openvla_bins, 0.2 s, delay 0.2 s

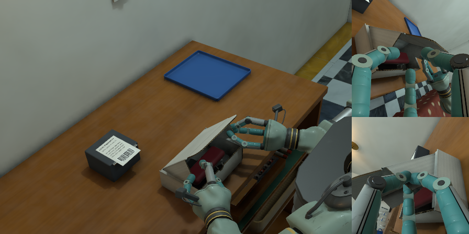R 167 37 1256, -96 -15 22, 0 82 57, 1, tips 0 -6 145, 2 4 144, -14 4 149. L 66 141 1073, -16 -52 84, 5 -86 -52, 38, tips 0 27 147, 23 -14 146, -23 -13 146. Base. Camera 963, -9 -76 -65

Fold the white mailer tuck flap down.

128 128 128 128 128 128 16 128 128 128 128 128 128 128 128 128 127 115 120 111 135 155 69 128 128 128 128 128 128 128 128 128 128 128 128
